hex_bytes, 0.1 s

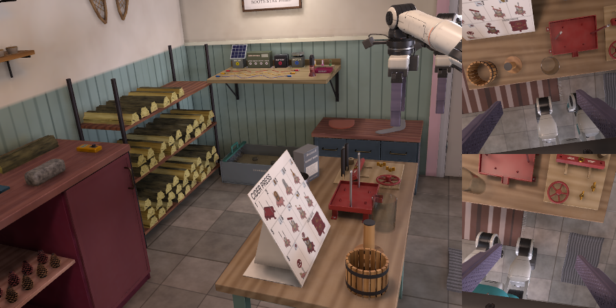R 653 460 1466, 0 100 0, 40 0 92, 128. L 424 397 1209, 0 100 0, 40 0 92, 128. Base. Camera 1445, -3 36 93, 100 9 0

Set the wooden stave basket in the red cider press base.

80080080080080080000080080080080080080000081A800803
